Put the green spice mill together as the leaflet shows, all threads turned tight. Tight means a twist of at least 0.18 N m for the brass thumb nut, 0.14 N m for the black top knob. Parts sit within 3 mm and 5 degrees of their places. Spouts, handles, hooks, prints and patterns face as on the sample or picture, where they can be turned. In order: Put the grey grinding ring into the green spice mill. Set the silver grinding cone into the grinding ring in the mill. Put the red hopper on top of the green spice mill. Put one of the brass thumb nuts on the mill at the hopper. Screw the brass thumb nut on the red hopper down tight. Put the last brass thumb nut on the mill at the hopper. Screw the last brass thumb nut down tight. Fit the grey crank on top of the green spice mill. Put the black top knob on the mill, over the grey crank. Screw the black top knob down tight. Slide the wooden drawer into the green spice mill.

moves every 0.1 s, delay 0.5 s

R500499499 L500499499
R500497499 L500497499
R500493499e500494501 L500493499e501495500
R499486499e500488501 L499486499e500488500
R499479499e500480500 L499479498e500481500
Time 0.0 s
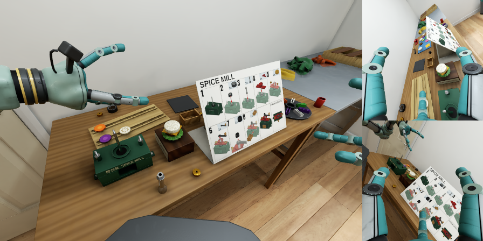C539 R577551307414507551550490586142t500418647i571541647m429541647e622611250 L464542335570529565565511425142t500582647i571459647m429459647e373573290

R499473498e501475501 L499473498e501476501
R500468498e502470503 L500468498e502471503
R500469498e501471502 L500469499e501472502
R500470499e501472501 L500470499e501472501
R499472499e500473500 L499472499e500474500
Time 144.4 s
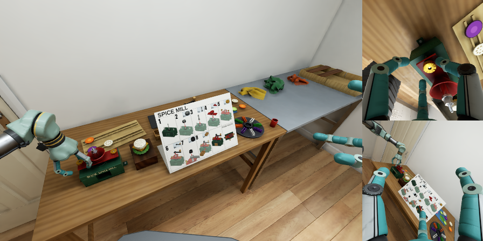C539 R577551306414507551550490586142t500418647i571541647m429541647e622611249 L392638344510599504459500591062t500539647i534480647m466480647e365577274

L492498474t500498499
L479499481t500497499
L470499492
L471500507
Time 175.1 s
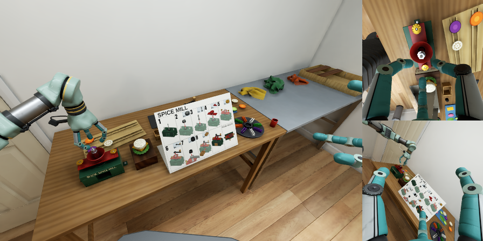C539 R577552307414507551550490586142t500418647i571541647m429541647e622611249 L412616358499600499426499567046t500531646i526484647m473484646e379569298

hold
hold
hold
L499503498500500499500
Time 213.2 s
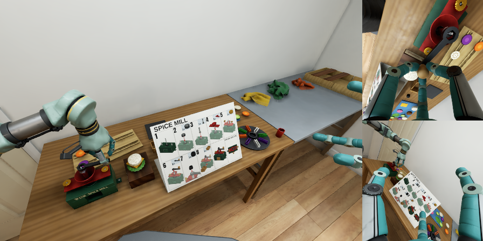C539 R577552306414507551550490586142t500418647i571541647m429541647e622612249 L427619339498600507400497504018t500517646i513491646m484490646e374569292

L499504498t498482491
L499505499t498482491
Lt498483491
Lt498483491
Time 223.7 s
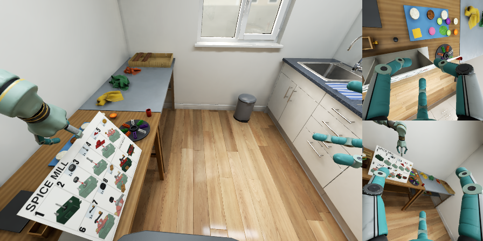C539 R577552307414507551550490586142t500418647i571541647m429541647e622612249 L401591344482588544469453582054t500535647i530483647m470482647e360553271

L473560495493514504500
L482570496497514505500
L486573496498514504500
L486573496499514504500
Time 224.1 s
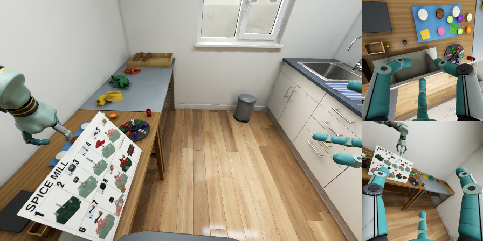C539 R577552307414507551550490586142t500418647i571541647m429541647e622612249 L389594342488596526474472592054t500535647i530483647m470482647e359553268

L486572496497514502500
L486567497491512497500
L488560499484511492500
L492549500483508490500
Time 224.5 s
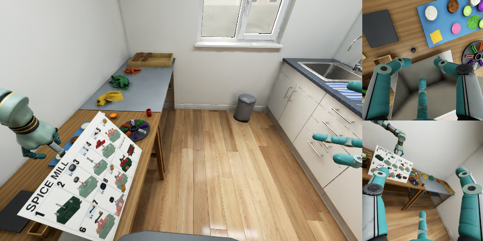C539 R577552307414507551550490586142t500418647i571541647m429541647e622612249 L382614341487597521489478597054t500535647i530483647m470482647e358557265

L496537500486506491500e513513527
L499522499492503495500
hold
hold
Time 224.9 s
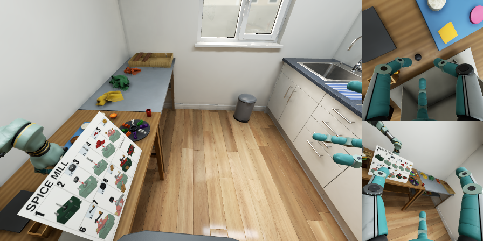C539 R577552307414507551550490586142t500418647i571541647m429541647e622612250 L376641340491599513506488599054t500535647i530483647m470482647e359564268

hold
hold
L501508498500500499500t500495500i496502500m504503500
L501517497i495503500m505503500
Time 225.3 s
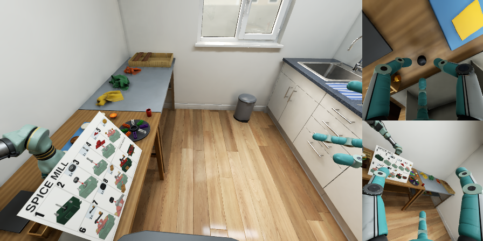C539 R577552306414507551550490586142t500418647i571541647m429541647e622612249 L375652339500600500511500599054t500535647i530483647m470482647e363568274

L502524496t500495500i495503500m505503500
L501524497t500495500i495503500m505503500
L501521498t500495500i495503500m505503500
L500516499t500495500i495503500m505503500
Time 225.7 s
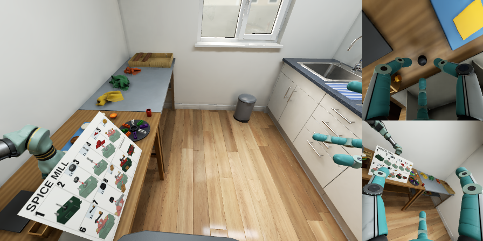C539 R577552307414507551550490586142t500418647i571541647m429541647e622612249 L375652339500600500510500599052t500534647i530483647m471483647e363568274

Lt500495500i495503500m505503500
Lt500495500i495503500m505503500
L501499499t500495500i495503500m505503500
Lt500495500i495503500m505503500
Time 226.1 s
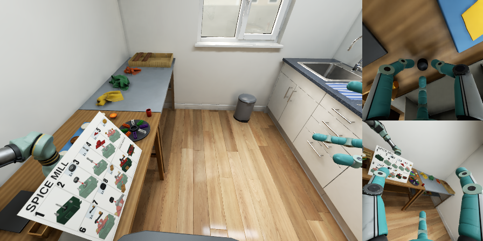C539 R577552307414507551550490586142t500418647i571541647m429541647e622612249 L376661338501600500511500599038t500527647i523487647m477486647e364572275

Lt500495500i495503500m506503500
Lt500497499i495502498m505503498
Lt500493496i490505494m509506494
Lt500490494i485508491m514509491
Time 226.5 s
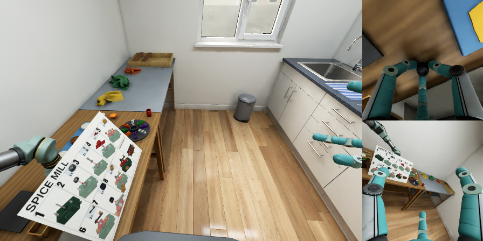C539 R577552307414507551550490586142t500418647i571541647m429541647e622612249 L376663338501600500510500599025t500521647i518490647m482490647e365573276

Lt500489495
hold
Li487508493
hold
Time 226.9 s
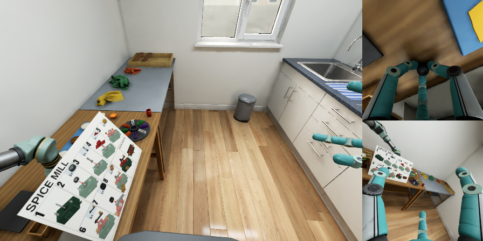C539 R577552307414507551550490586142t500418647i571541647m429541647e622612249 L376663338501600500511500599022t500520647i516491647m484491647e364573276

hold
L500480499
L500461499
L500442499
L500435498
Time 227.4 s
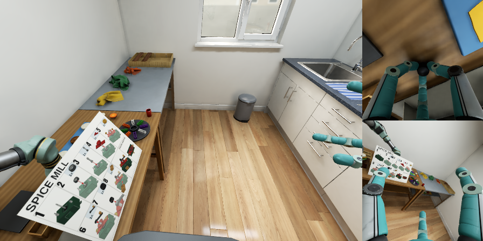C539 R577552307414507551550490586142t500418647i571541647m429541647e622612249 L376663338501600500511500599021t500519646i515491646m485491646e365573276

L500430499
L500428499501500501500
L502426499506502505500
L505426498513505510500
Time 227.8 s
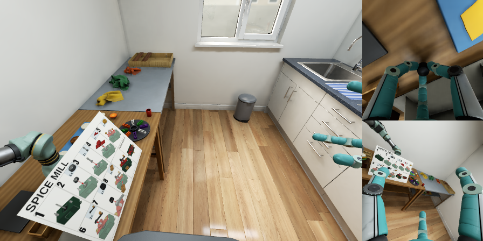C539 R577552307414507551550490586142t500418647i571541647m429541647e622612249 L376656338501600500511500599021t500519646i515491646m485491646e364570274

L509429497523508517500
L515433496528509520500
L524434498526511519500
L535436500519512514500
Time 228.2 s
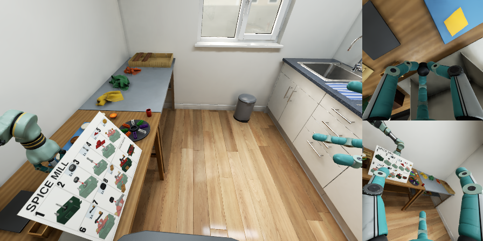C539 R577552307414507551550490586142t500418647i571541647m429541647e622612249 L376629338499600502511498599021t500519646i515491646m485491646e360560269

L549448504510514507500
L562465506503514502500e512489536
L569482507500514498500
L569492506499513497500
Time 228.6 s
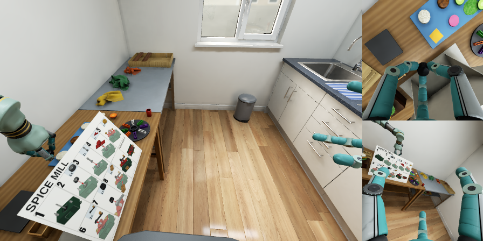C539 R577552307414507551550490586142t500418647i571541647m429541647e622612249 L380605339480593532524473593021t500519646i515491646m485491646e356555259

L559497504499510497500
L546499502500508497500
L527499500
hold
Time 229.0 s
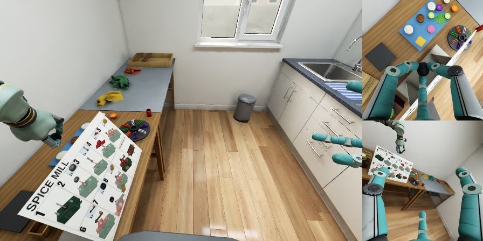C539 R577552307414507551550490586142t500418647i571541647m429541647e622612249 L399591341481588543540467585021t500519646i515491646m485491646e359552268

hold
hold
hold
Lt500489495i488509493m513507493 B500500501
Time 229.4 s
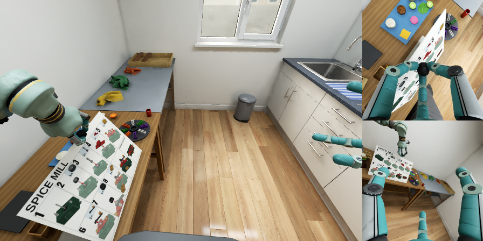C539 R577552307414507551550490586142t500418647i571541647m429541647e622612249 L416591342488589544548466581021t500519646i515491646m485491646e364551279

B497498509
B491495523
B484491541
B479487556
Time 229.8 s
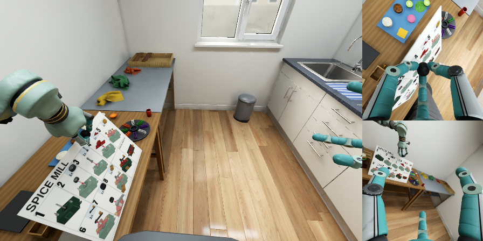C539 R577552307414507551550490586142t500418647i571541647m429541647e622612249 L417591342489589544548466581021t500519646i515491646m485491646e365551280

B475484566
B473483572
B472483573
B474483569
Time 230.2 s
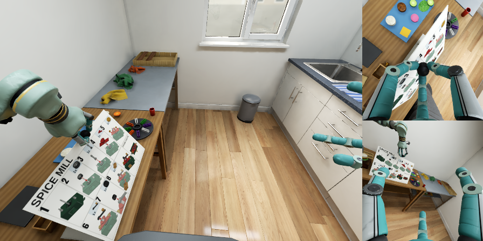C539 R577552306414507551550491586142t500418647i571541647m429541647e622612247 L417591342489589544548466581020t500519646i516492646m485491646e365551278

B478485560
Li486507493m512509494 B483489548
B488493532
B494497515
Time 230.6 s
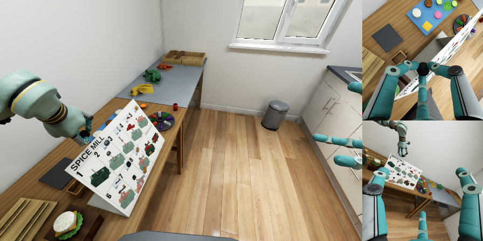C539 R577552306414507551550490586142t500418647i571541647m429541647e622612250 L417591342489589545548465581020t500519646i516492646m485491646e365551280

B496500511
B493502522
B486503541
B480504556
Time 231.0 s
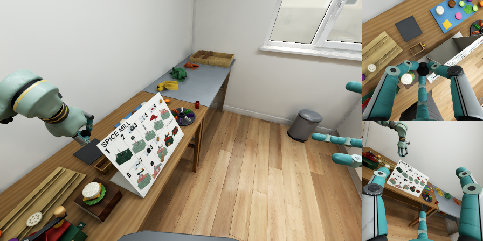C539 R577552307414507550550490586142t500418647i571541647m429541647e621612250 L417591343489589545548466581021t500519646i515491646m485491647e364551281

B475504567
Li488509493m513508493 B473504572
B472504573
B474504569
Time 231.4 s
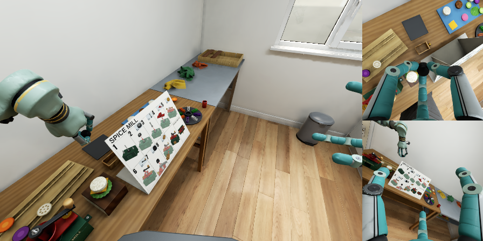C539 R577553306414507551550491586142t500418647i571541647m429541647e621612247 L417591342489589544548466581021t500519646i515491646m484491647e364551278

B478503561
B484502548
B489502532
B495501515
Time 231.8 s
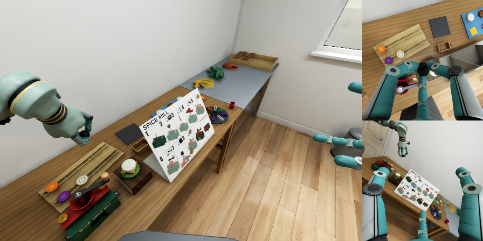C539 R577552306414507551550490586142t500418647i571541647m429541647e622612250 L417591342489589545548465581021t500519646i516492646m485491647e365551280

hold
hold
hold
hold
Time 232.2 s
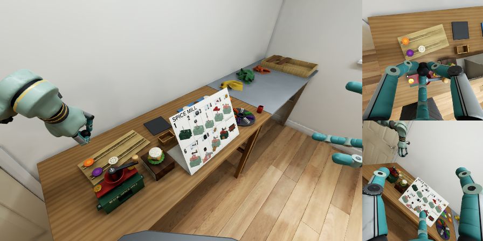C539 R577552307414507551550490586142t500418647i571541647m429541647e623612249 L417591343489589545548465581021t500519646i516492646m485491647e366551283

hold
hold
hold
hold
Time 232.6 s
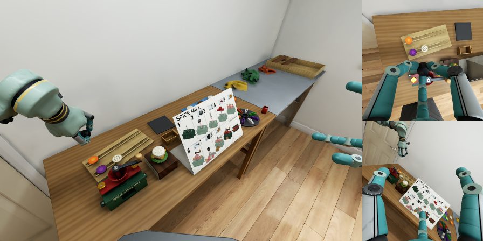C539 R577552307414507551550491586142t500418647i571541647m429541647e622612249 L417591343489589544548466581021t500519646i516492646m485491647e365551280

hold
R500499499 L511512496500502500500
L523525492498505500500
L535538485491508499500
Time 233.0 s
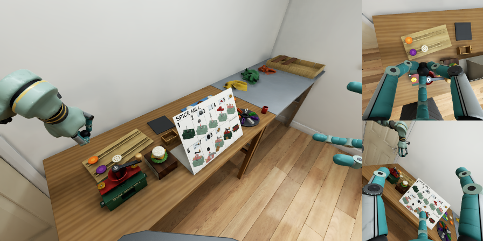C539 R577552307414507551550490586142t500418647i571541647m429541647e622612249 L417591342489589544548466581021t500519646i516492646m485491647e365551280

L539542482482510497500
L537540482473509495500i487507493m512509493
L531536486468508495500
L523531490472506496500
